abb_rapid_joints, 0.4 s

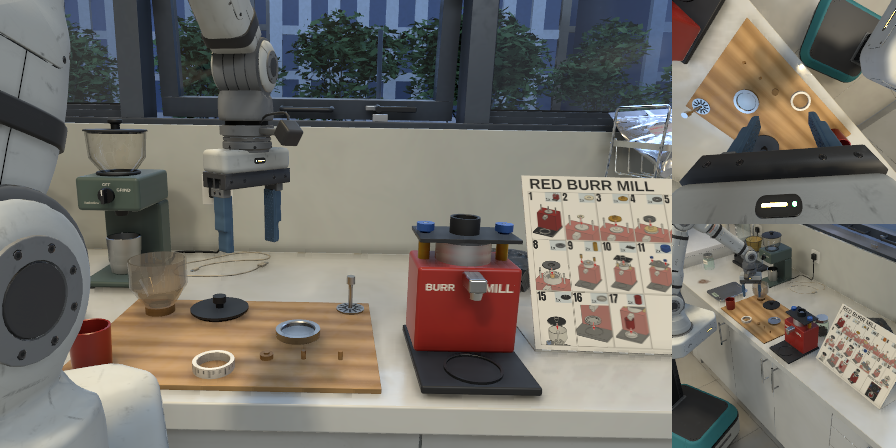R joints -54 12 122 0 46 118, 303 334 997, 1 0 -100, -89 -45 -1, 69. Torso joints 496. Base. Camera 154 -308 1158, 39 90 -21, 92 -39 2
MoveAbsJ [-54.1,11.9,122.0,-0.4,45.9,117.7], vmax, fine, tool0;
g_MoveTo 69.2;
Set_torso [495.9];
Set_base [0.0,0.0,0.0];

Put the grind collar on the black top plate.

MoveAbsJ [-58.9,18.7,128.2,-0.2,32.6,105.3], vmax, fine, tool0;
